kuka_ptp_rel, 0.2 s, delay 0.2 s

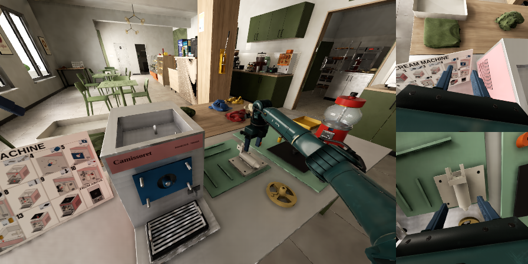R joints 72 38 -51 51 -119 102 -11, 592 -398 130, 0 0 -100, 28 -96 0, 69. L joints 148 68 -120 100 -86 76 30, 510 380 412, 64 0 -77, 0 -100 0, 43. Torso joints 377. Base. Camera 118 -18 529, 85 -18 -50, -20 -98 0

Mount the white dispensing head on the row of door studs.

R: PTP_REL {A1 -2.09, A2 0.10, A3 -0.29, A4 -0.02, A5 0.01, A6 -2.31, A7 -0.02}
L: PTP_REL {A1 0.05, A2 0.10, A3 0.01, A4 0.06, A5 -0.02, A6 0.03, A7 -0.02}
